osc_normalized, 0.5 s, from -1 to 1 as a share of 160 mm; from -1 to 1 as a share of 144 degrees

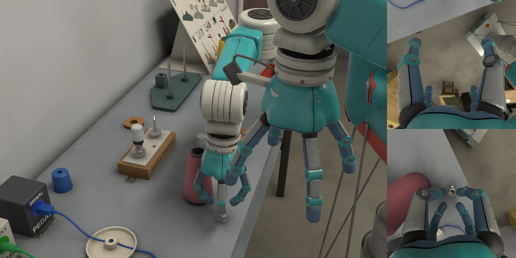R 482 83 53, 0 -1 -100, 22 98 -1, 30, tips 0 -22 123, 21 0 123, 0 22 123, -22 0 123. L 445 304 283, 0 0 -100, 0 -100 0, 126, tips 0 73 123, 73 0 123, 0 -73 123, -73 0 123. Base. Camera 612 698 599, -11 -84 -52, -99 13 -1

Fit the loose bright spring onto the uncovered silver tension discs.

[-0.002, 0.004, -0.177, 0.000, 0.000, 0.000, 0.52, 0.000, 0.000, 0.000, 0.000, 0.000, 0.000, 0.000, 0.000, 0.000, 0.000, 0.000, 0.000, 0.000, 0.000, 0.000, 0.000, 0.000, 0.000, -1.00, 0.000, 0.000, 0.000, 0.000, 0.000, 0.000, 0.000, 0.000, 0.000, 0.000, 0.000, 0.000, 0.000, 0.000, 0.000]
